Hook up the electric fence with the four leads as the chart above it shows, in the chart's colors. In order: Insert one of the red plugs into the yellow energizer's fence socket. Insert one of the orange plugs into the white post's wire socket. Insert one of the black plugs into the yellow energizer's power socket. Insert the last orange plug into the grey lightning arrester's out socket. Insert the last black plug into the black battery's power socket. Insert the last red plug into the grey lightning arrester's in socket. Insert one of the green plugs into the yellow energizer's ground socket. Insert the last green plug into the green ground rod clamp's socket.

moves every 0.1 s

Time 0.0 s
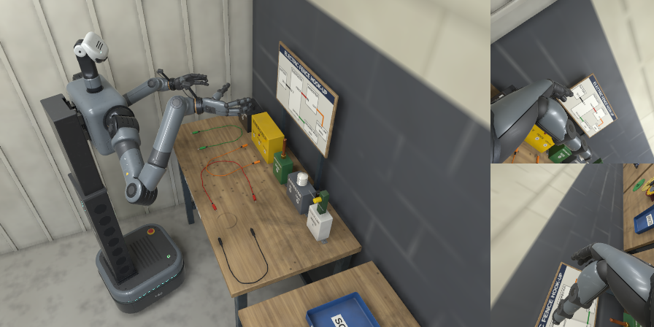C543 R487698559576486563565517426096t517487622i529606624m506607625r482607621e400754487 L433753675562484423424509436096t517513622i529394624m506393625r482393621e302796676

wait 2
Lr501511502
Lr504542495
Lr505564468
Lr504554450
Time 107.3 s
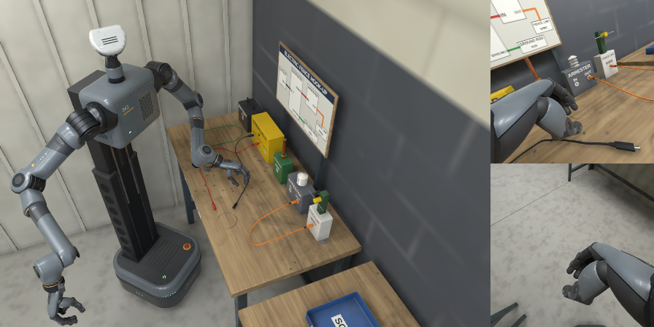C543 R345823407557582507435550443024t517527623i525566625m506567624r487540567e294752499 L489824568537588471407535489023t517473624i525433625m506433625r487460567e428775666

L498507492506518498500e513488508
L499506492506518498500e515487507
L499507493506517497500e513489505
L498507493506517497500e512490503
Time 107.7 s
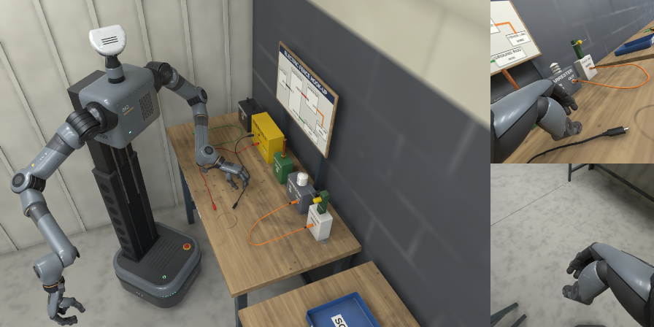C543 R345823407557582507435550443024t517527623i525566625m506567624r487540567e294752499 L488827564533590471410539517023t517473624i525433625m506433625r487460567e433770668

L498506494505514499500
L499504496503509499500
L500501498501504499500
hold
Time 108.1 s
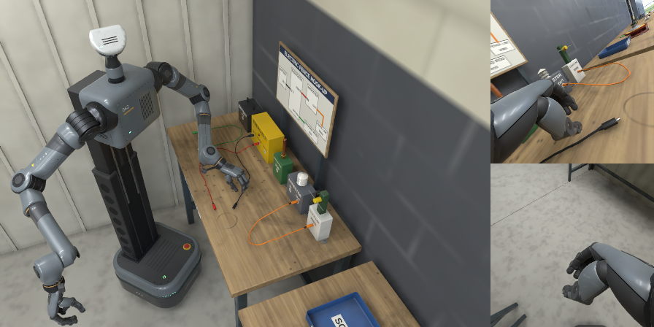C543 R345823407557582507435550443024t517527623i525566625m506567624r487540567e294752499 L487829562531590471414540532023t517473624i525433625m506433625r487460567e436768669

L500500500
hold
L500500499501500501500
L499503494503500505500
L497506487506500509500
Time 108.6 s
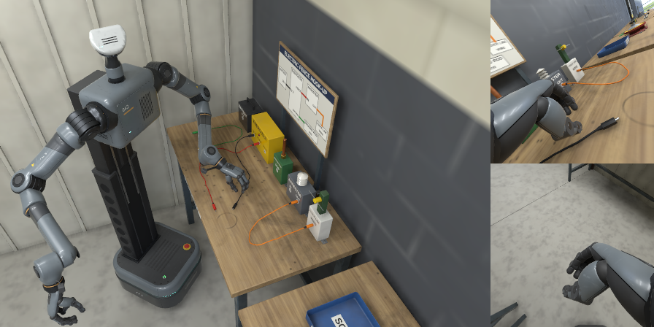C543 R345823407557582507435550443024t517527623i525566625m506567624r487540567e294752499 L487830561528592472413537533023t517473624i525433625m506433625r487460567e437768668

L495508483509499511500
L494509481510499512500
L495511482510499513500
L495513484510499513500e515500473
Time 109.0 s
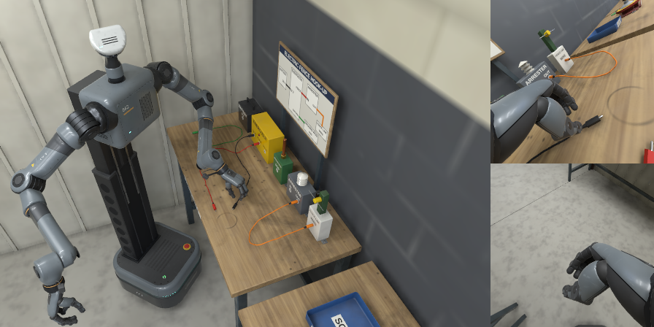C543 R345823407556582507435550443024t517527623i525566625m506567624r487540567e294752499 L484834554511598486408516536023t517473624i525433625m506433625r487460567e442770657

L497516488509499512500
L499518492508500511500
L499515496505500507500
L499510499
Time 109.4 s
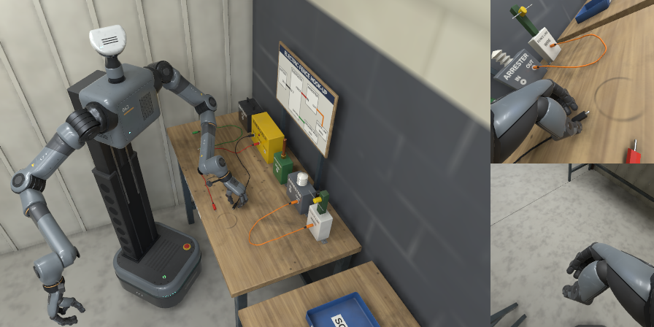C543 R345823407556582507435550443024t517527623i525566625m506567624r487540567e294752499 L482842550496600497407497537023t517473624i525433625m506433625r487460567e446770648

L499506500
L499504501
hold
hold
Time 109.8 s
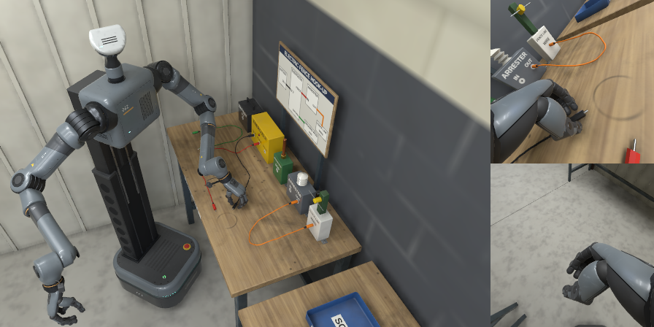C543 R345823407557582507435550443024t517527623i525566625m506567624r487540567e294752499 L482843550497600497407498537023t517473624i525433625m506433624r487460567e445770648

L500504501500500500500t500498500i500503500m500502500
L499504501499500499500t500495500i500504500m500504500
Li500504500
Lt500495500i500505500m500504501
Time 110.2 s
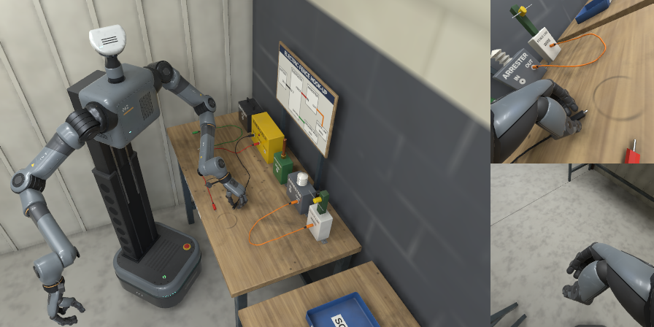C543 R345823407557582507435550443024t517527623i525566625m506567624r487540567e294752499 L482843550498600496407500537017t516470624i525437625m506437624r487460567e445771648

Lt500495500i500505500m500504501
Lt500495500i500505500m500504500
Lt500495500i500505500m500505500
Lt501499500i500501500m500502500
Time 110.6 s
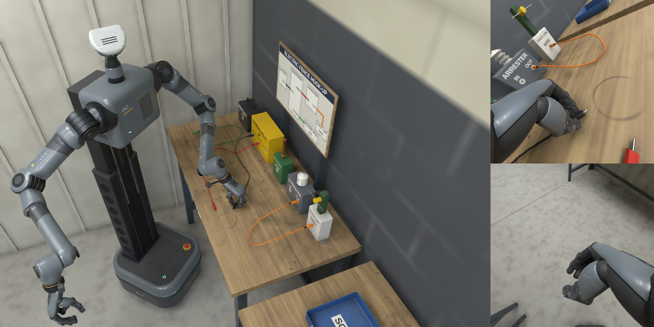C543 R345823407557582507435550443024t517527623i525566625m506567624r487540567e294752499 L482843550498600496407499537010t516468624i525441625m506440625r487460567e445771648

Lt502484494i499507497m500506497r500500499
Lt504469486i499515493m500513493r500500497
Lt506458478i498520491m500518490
Lr500500497
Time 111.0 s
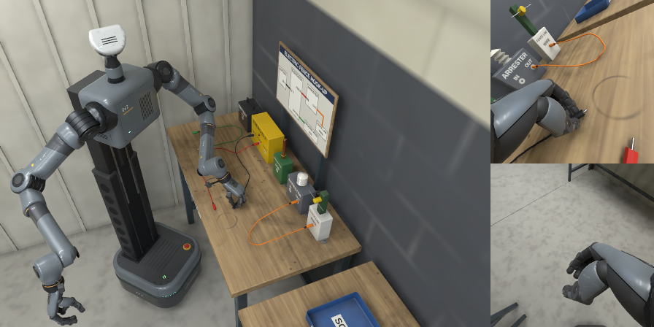C543 R345823407557582507435550443024t517527623i525566625m506567624r487540567e294752499 L482843550497600496407499537007t516465623i524442624m506442624r487460564e445771648

Lt507461479i498520491r500500497
Lm500518490r500500497
Lr500500497
hold
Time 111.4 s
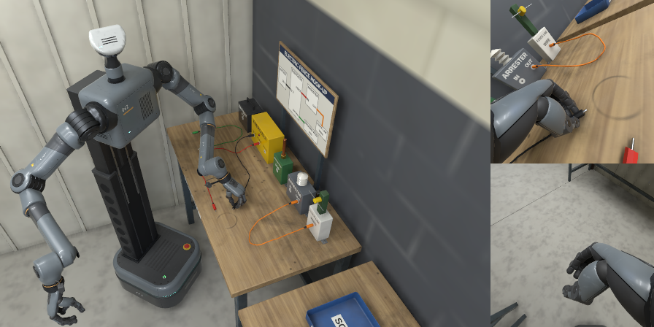C543 R345823407557582507435550443024t517527623i525566625m506567624r487540567e294752499 L482843550498600496407499537006t516465623i524442624m506442624r487460560e445771648

L501501501t506464482i498519492m500517492r500499497
L501492503500499500500t506469485i499516493m500514493
L501479507500497499500t505472488i499514494m500513494r500499498
L500468519497493496500t505475490i499514495m500512494r500499498
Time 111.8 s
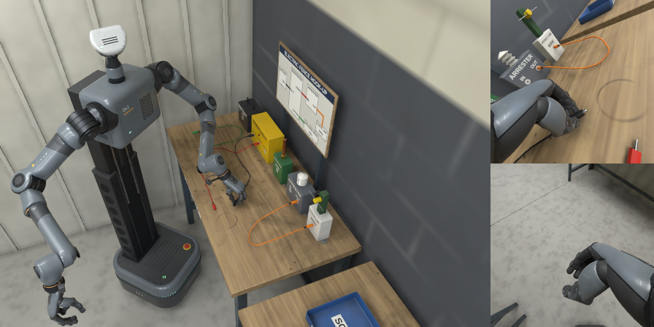C543 R345823407556582507435550443024t517527623i525566625m506567624r487540567e294752499 L482837552499600495406500534007t516465623i525442624m506441624r487459558e445770650

L498464532495488494500t504477491i499513495m500511494e493492534
L497463538494485492500t504478492i499512496m500511495r500499499e490491537
L497463539494485492500t503479492m500510495
L498463539495485492500i499511496m500509496r500499500
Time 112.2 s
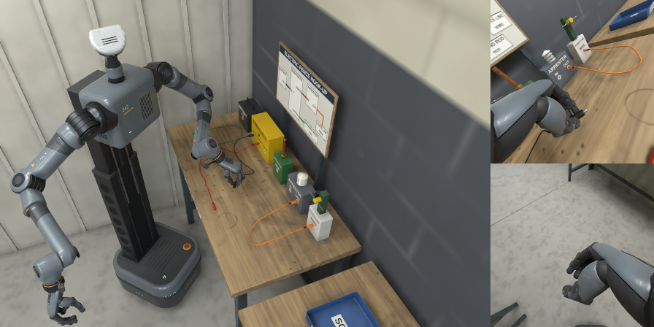C543 R345823407557582507435550443024t517527623i525566625m506567624r487540567e294752499 L482821568511599488402513513007t516466623i525442625m506441624r486458556e441766665

L499463539495485492500t503480493
L498464539494485492500
L497464539494484492500e486485529
L498466541495483493500i499510496
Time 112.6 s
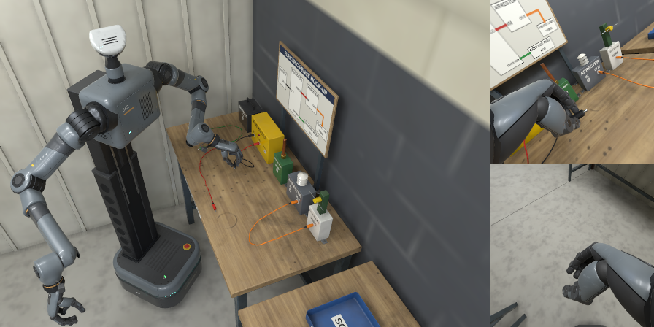C543 R345823407557582507435550443024t517527623i525566625m506567624r487540567e294752499 L481805585526595483404524488008t516466623i524442625m506441624r486457557e434761679

L498471542496483493500t503480493
L498479544496483494500m500508496
L498486545497482495500e483483522
L498493547498481497500e484484519
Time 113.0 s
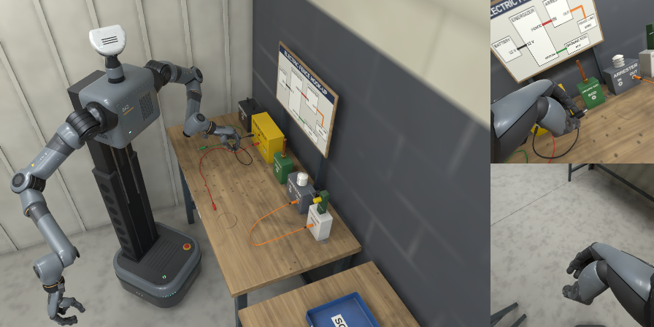C543 R345823407557582507435550443024t517527623i525566625m506567624r487540567e294752499 L481797604536592486412529463008t516466623i525442625m506441624r486457557e427754689

L498498547499481497500e483486517
L498500547499481497500e482486516
L499500548499481498500e482484515
L499500547499481498500e483485514
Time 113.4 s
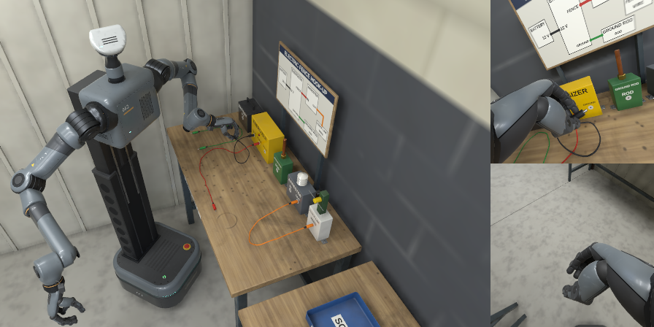C543 R345823407557582507435550443024t517527623i525566625m506567624r487540567e294752499 L481797625542591495426530439008t516466623i525442625m506441624r486457557e419747697

L498500547499481498500e481486513
L498500547498481499500e471494510
L499500547498481500500e469496509
L499500548498481501500
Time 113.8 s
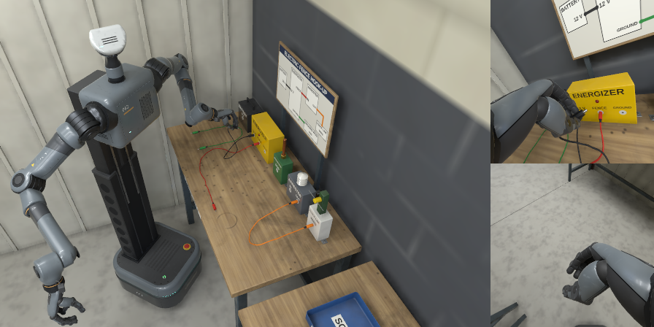C543 R345823407557582507435550443024t517527623i525566625m506567624r487540567e294752499 L480797645543590503446528421008t516466623i525442625m506441624r486457557e408742702

L499500548498481502500
L500500548497481502500
L500500547497481501500e478495504
L499500547497482502500e480496502
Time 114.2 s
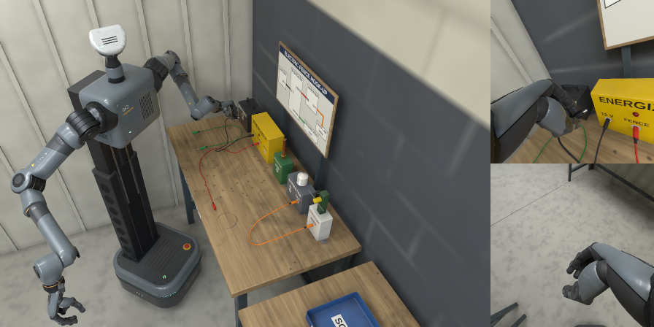C543 R345823407557582507435550443024t517527623i525566625m506567624r487540567e294752499 L480797666538592510469523408008t516466623i525442625m506441624r486457557e398739704

L499501547497482503500e479501500
L500502546495482503500e480504498
L500503545493483504500e483505497
L500504543491485505500e485505497
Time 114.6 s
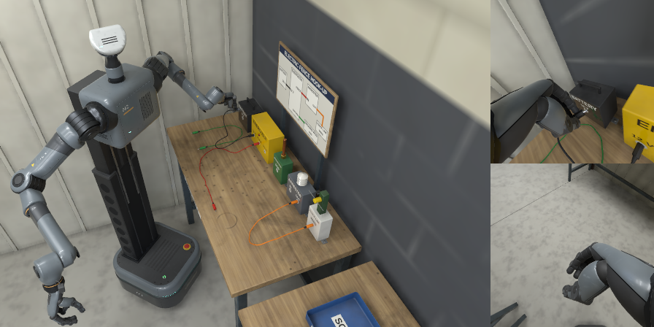C543 R345823407557582507435550443024t517527623i525566625m506567624r487540567e294752499 L479798686530595510493512401008t516466623i525442625m506441624r486457557e389740704

L500505541490486505500e489507496
L500505540490486505500e493508496
L500505539490486505500e498507497
L500506539489486506500e502507497
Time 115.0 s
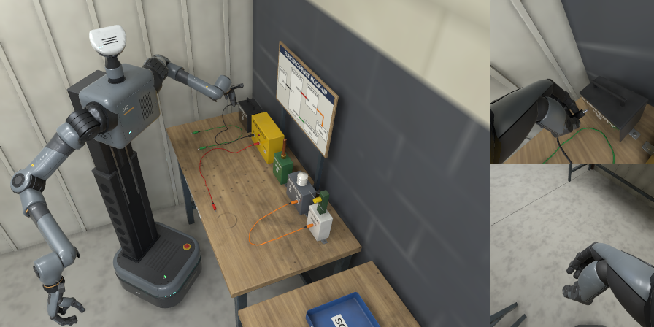C543 R345823407557582507435550443024t517527623i525566625m506567624r487540567e294752499 L479801703521598499513496401008t516466623i525442625m506441624r486457557e385743702

L501506539489486506500e506507498
L500506540490486505500e509506498
L500505538490487505500e512499502
L499504531492489504500e512495503
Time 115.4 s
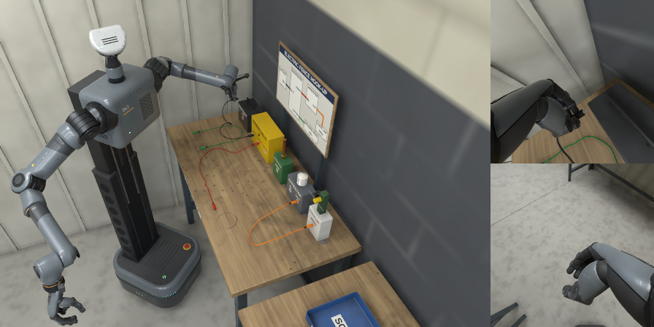C543 R345823407557582507435550443024t517527623i525566625m506567624r487540567e294752499 L479804719514598486533482407008t516466623i525442625m506441624r486457557e389744702

L502503522495492503500
L510505515498496502500
L519508511
L520511508
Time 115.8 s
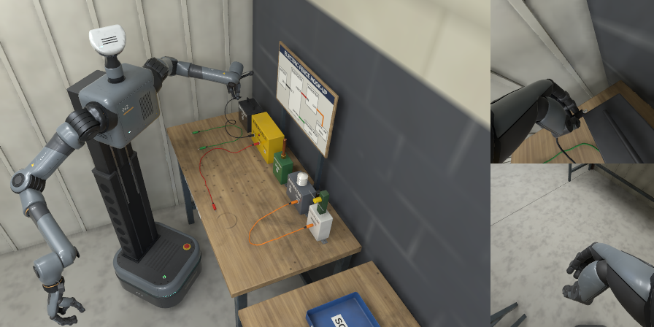C543 R345823407557582507435550443024t517527623i525566625m506567624r487540567e294752499 L484807725513598483538480410008t516466623i525442625m506441624r486457557e396745702

L515513505
L507511503
L501509501
L499507500t503481493
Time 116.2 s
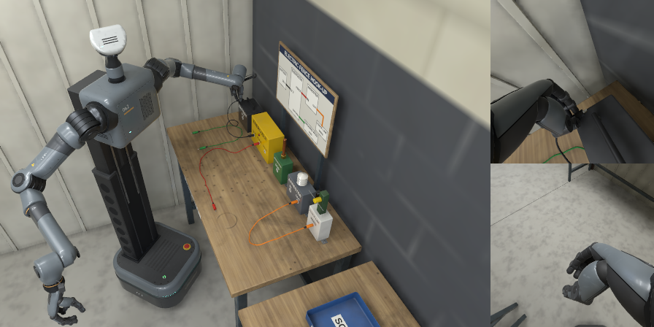C543 R345823407557582507435550443024t517527623i525566625m506567624r487540567e294752499 L487811726513598484538480410008t516466623i525442625m506441624r486457557e400746701

L499505500
L499505500
hold
hold
L500503500t502483495i499509497m500506498
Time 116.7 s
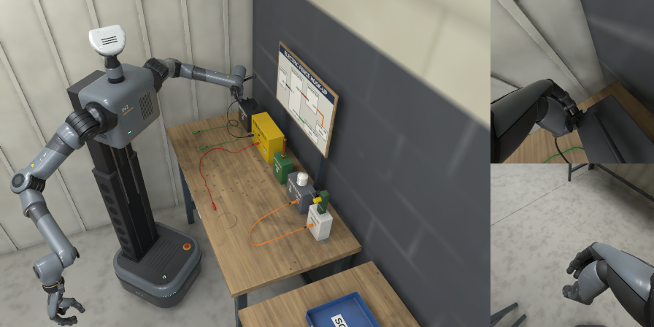C543 R345823407557582507435550443024t517527623i525566625m506567624r487540567e294752499 L487812726513598484538480410008t516466623i524442624m506442624r486457557e400747701

L500502500t502487496i499507497m500505498
L500503500t501490497i500505498m500503499
L500504500t501492498i500504499m500502499
L499505500t501493498
Lt501494499i500503499m500501500r500500501
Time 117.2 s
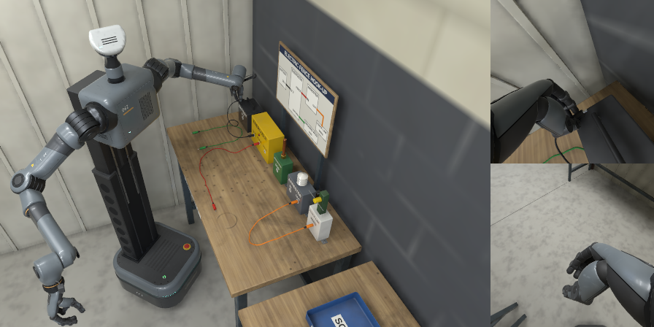C543 R345823407557582507435550443024t517527623i525566625m506567624r487540567e294752499 L487812726513598484538480410009t516467624i525442625m506441624r486457557e401747701

L500506500t501495499r500501502
Li500502499r500501503
L500504500t501495499m500501500
Lr500501502
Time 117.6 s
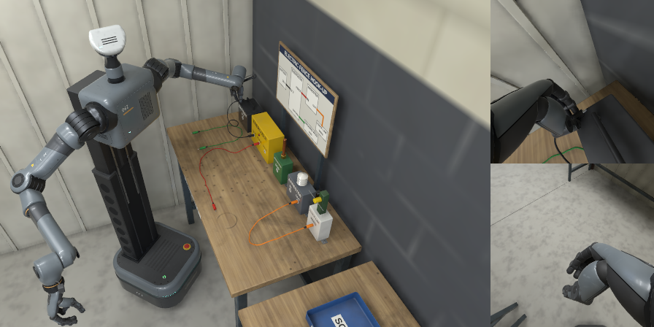C543 R345823407557582507435550443024t517527623i525566625m506567624r487540567e294752499 L487812726513598484538480410010t516468624i525441624m506441624r487458559e401747701

Li500502500r500501502
Lr500501502
Lt501491498i500504499m500502499r500500502
L500502500t503478492i499511496m500509496
L500500500t505463483i499518492m500516492r500500499
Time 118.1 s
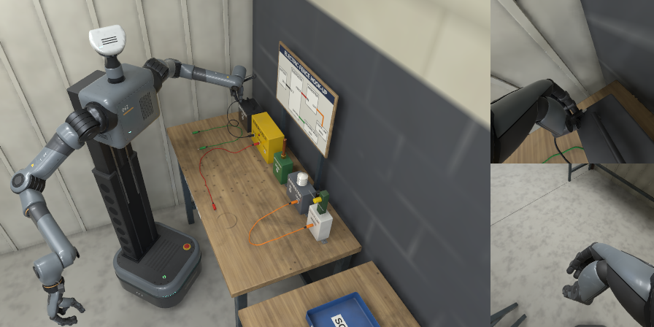C543 R345823407557582507435550443024t517527623i525566625m506567624r487540567e294752499 L487812726513598484538480410008t516467624i525442625m506441624r487459562e401747701

Lt507455475i498523489m500520489r500500497
L499497500t507457475m500520488
L497489499i498524488m500521488r500499497e496494503
L492483496499500500500t508460478i498522489m500520489r500499498e490492504
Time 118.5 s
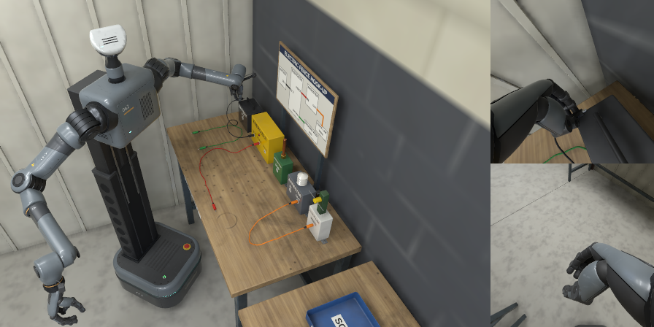C543 R345823407556582507435550443024t517527623i525566625m506567624r487540567e294752499 L486809726513598484538480410007t515465623i525442624m506441624r487458558e400746701

L478487491498501499500t506466484i498519492m500517492r500499498e476495503
L465497485496501499500t506469486i499518493m500516492r500499498e463499500
L465510479495501499500t506467484i498519492m500517491
L473521474495501499500t507463481i498521491m500519490
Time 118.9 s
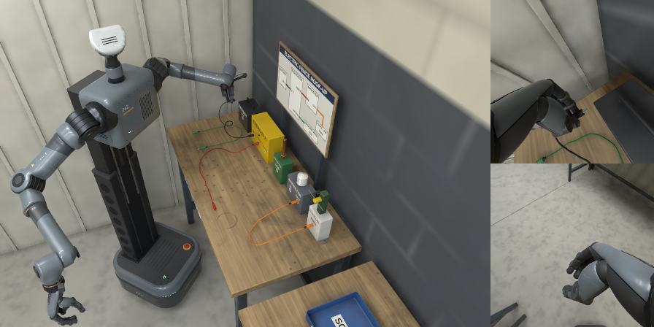C543 R345823407557582507435550443024t517527623i525566625m506567624r487540567e294752499 L473810718514597478537474411007t516465623i525442625m506441624r486457556e387745701

L482530472495501499500
L489534472495501499500t506469486i499518492m500516492
L491536472495501500500e493511493
L491534473496501500500e494510493
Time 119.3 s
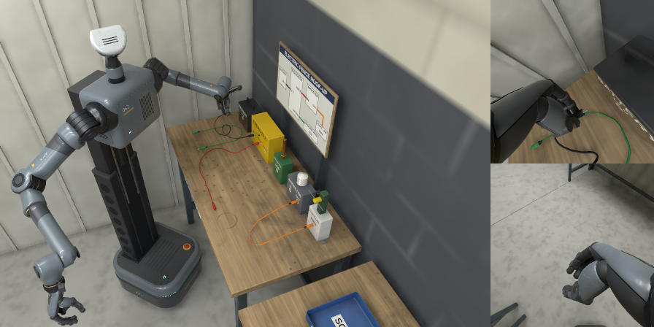C543 R345823407556582507435550443024t517527623i525566625m506567624r487540567e294752499 L468824706515595471535468412007t516465623i524442625m506441624r486457556e381750698

L492527478497501499500e495508494
L495518485497501499500
L497509492
hold
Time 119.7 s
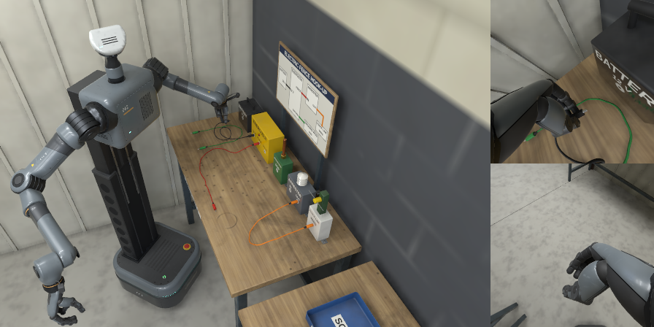C543 R345823407557582507435550443024t517527623i525566625m506567624r487540567e294752499 L466831700515594468534465413007t516465623i524442625m506441624r486457556e379753696

hold
hold
L500500500
L501500501
L509500503501498500500
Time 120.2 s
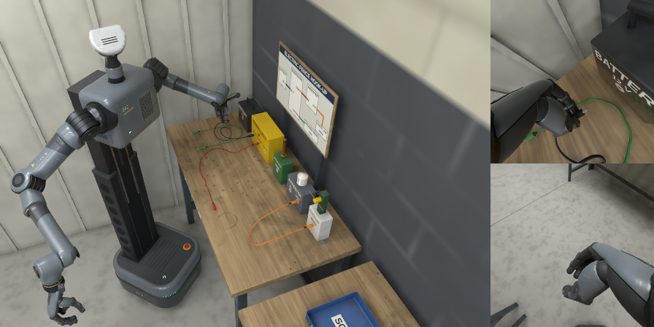C543 R345823407557582507435550443024t517527623i525566625m506567624r487540567e294752499 L466831700515594468534465413007t516465623i524442625m506441624r486457556e379753696

L518500506501497499500
L525500508500496499500
L528500510500495500500
L526500510
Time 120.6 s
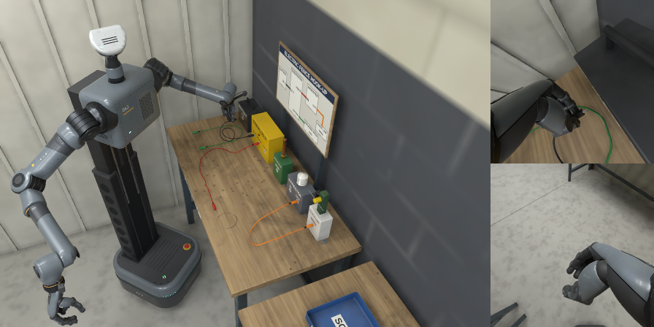C543 R345823407557582507435550443024t517527623i525566625m506567624r487540567e294752499 L477831704518594470539465415007t516465623i524442625m506441624r486457556e388756695

L522500508
L515499506501500499500
L509499504
L506500502
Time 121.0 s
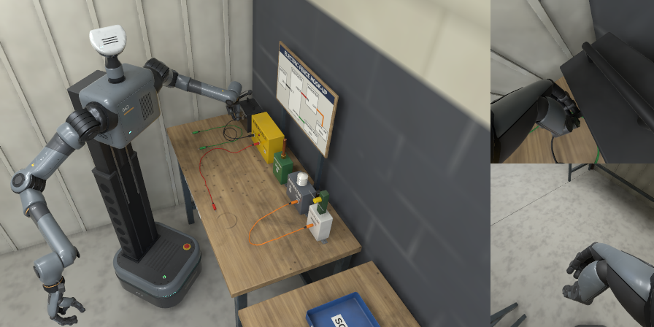C543 R345823407557582507435550443024t517527623i525566625m506567624r487540567e294752499 L483831706518594470539465415007t516465623i524442625m506441624r486457556e395757695

L506500502
L506499502
L507498502t507466484i499518492m500517491
L506499502t508463480i498520490m500519489
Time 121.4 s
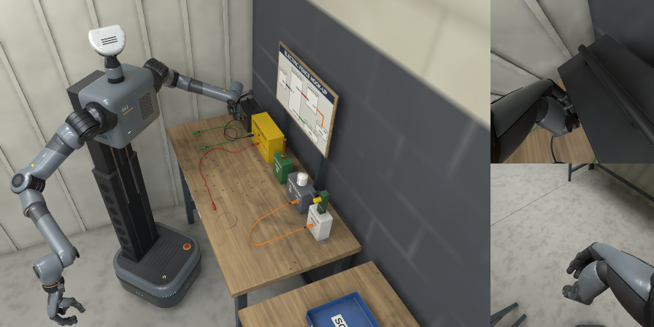C543 R345823407557582507435550443024t517527623i525566625m506567624r487540567e294752498 L484831707518594470540465415007t515465623i524442625m506441624r486457556e397758695

Lt509459477i498523489m500521488
R501499501 L506500502t510457475i498523488m500522487
L506500501
L506499500
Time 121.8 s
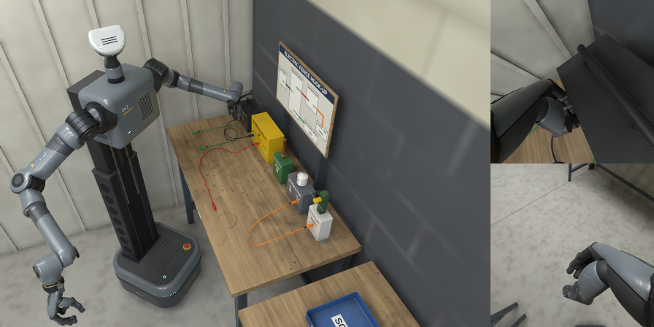C543 R345823407557582507435550443024t517527623i525566625m506567624r487540567e294752499 L484831707518594470540466415007t514465623i524443624m506441624r486457556e397758695

R501500500 L506499499
L506498499
L506498499
L505498500
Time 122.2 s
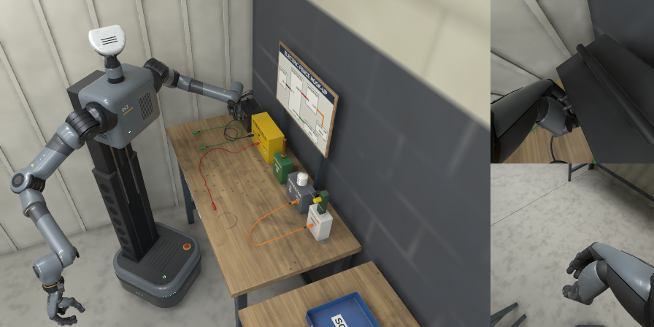C543 R345823407557582507435550443024t517527623i525566625m506567624r487540567e294752499 L485831706518594470540466415007t515465623i525442624m506441624r486457556e397758695

L505498501
hold
hold
R502500500 L505499501500499500500
L505499501499497500500
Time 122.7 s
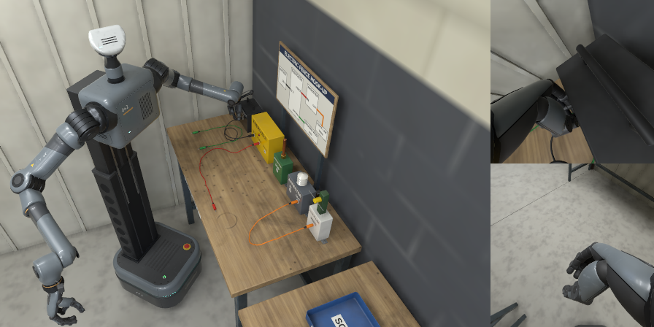C543 R345823407557582507435550443024t517527623i525566625m506567624r487540567e294752499 L485831706518594470541466415007t515465623i524442624m506441624r486457556e398758694

L505498500499497500500
L505498500500498500500e504498501
R501499501 L507499501e505498501
L509499501500499499500e506499500
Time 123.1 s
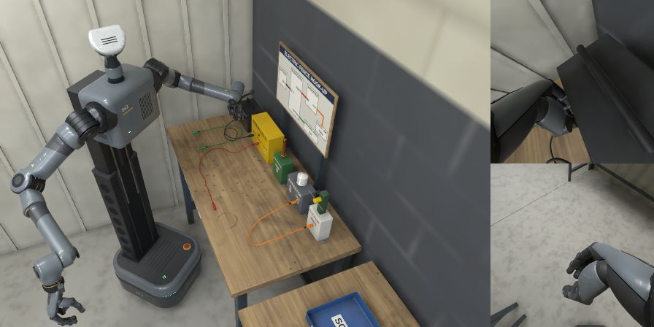C543 R345823407557582507435550443024t517527623i525566625m506567624r487540567e294752499 L485831706517594470544465417007t515465623i524442624m506441624r486457556e399758694

L511498501500500498500
L512498501
L512498501501500498500t511458476i498524488
Lt509457475i498523489m500521488
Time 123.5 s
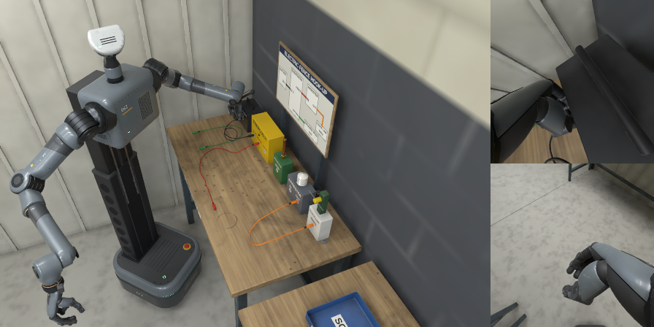C543 R344823407557582507435550443024t517527623i525566625m506567624r487540567e294752499 L486831706518594470544465417007t515465623i524442624m506441624r486457556e400758694

R502499500 L511498501
L511498501500501498500
R502499501
L511498500
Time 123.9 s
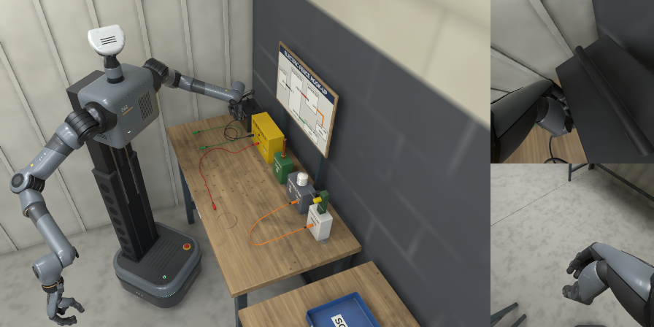C543 R344823407557582507435550443024t517527623i525566625m506567624r487540567e294752499 L486831706518594470544465417007t514464623i525442624m506440624r486457556e400758694

L513498501500502499500
L515497501500503500500
L514497501500503500500
hold
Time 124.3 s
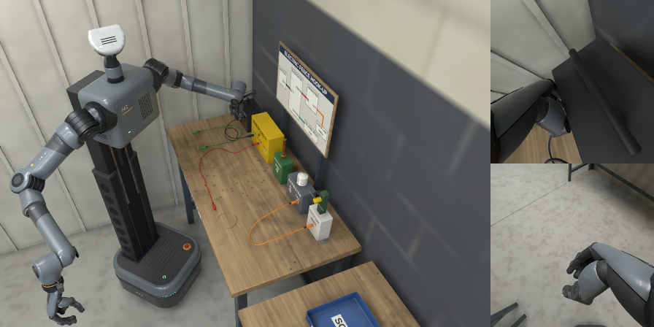C543 R344823407557582507435550443024t517527623i525566625m506567624r487540567e294752499 L487831707516594470543466416007t512464623i525441625m506440625r486457556e402758694

hold
hold
hold
L506498499
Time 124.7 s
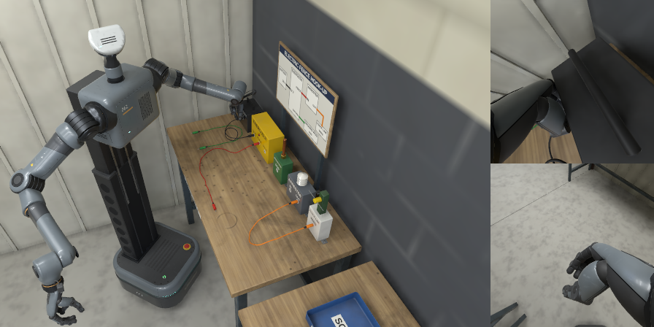C543 R344823407557582507435550443024t517527623i525566625m506567624r487540567e294752499 L487831707516594470543466416006t512464622i525441625m506440625r486457556e402758694

R503500499 L502498499499501499500
L500498499
L500498499
L500498498
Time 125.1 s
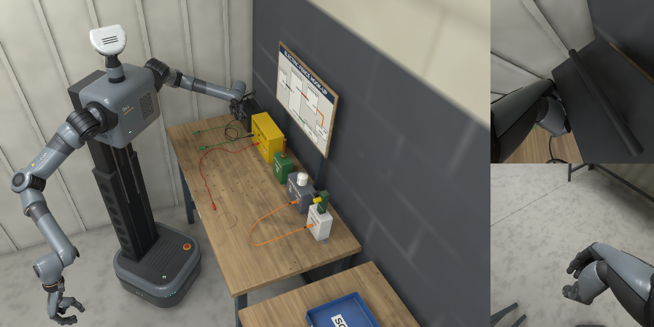C543 R345822407556582507435550443024t517527623i525566625m506567624r487540567e294752499 L487831707516594469542465416007t512464623i525441625m506440625r486457556e401758695

hold
L500498498500500500500
R501501500
Lt507467484i499518493m500517492
